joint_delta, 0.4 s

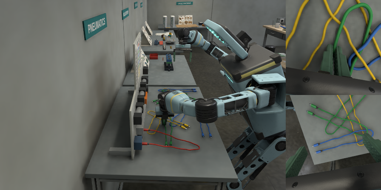R joints 140 78 -83 103 116 -110 -53, 404 -415 285, 2 25 -97, 100 -4 1, 110. L joints 112 28 -96 87 93 -67 -27, 552 77 14, 2 -26 -96, -100 -9 0, 5. Torso joints 409. Base. Camera 595 1331 761, 6 -91 -40, -100 -6 -2

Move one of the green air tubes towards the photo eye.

L534492526509520459520495 B500500500
